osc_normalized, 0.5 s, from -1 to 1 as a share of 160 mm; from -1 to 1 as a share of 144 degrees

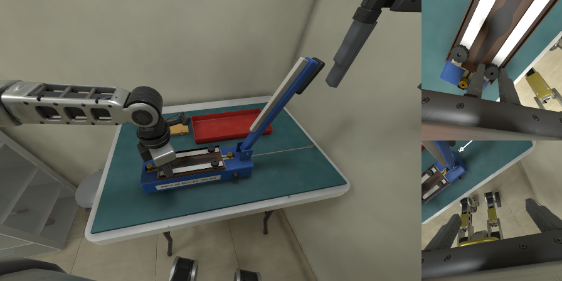R 358 -184 397, 0 0 -100, 0 -100 0, 110. L 347 176 111, 0 0 -100, -77 -64 0, 23. Base. Head 9 47. Camera 118 13 496, 68 11 -73, 16 -99 0

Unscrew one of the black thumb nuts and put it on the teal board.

[0.000, 0.000, 0.000, 0.000, 0.000, 0.000, -1.00, 0.000, 0.000, 0.000, 0.001, 0.000, 0.425, 1.00, 0.000, 0.000, 0.000, 0.000, 0.000]
